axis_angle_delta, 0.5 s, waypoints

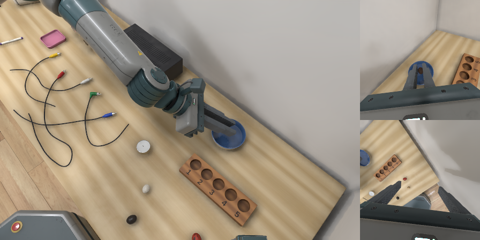R 722 31 225, 0 0 -100, 0 -100 0, 128. L 776 396 53, 76 -3 -65, -3 -100 0, 17. Camera 653 92 611, -2 50 -86, 100 1 -1

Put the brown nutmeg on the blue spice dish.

right position: 0.0 0.0 0.0; rotation: 0.77 -0.64 -0.04 0.1
left position: 0.0 -0.1 -1.9; gripper: 1.6
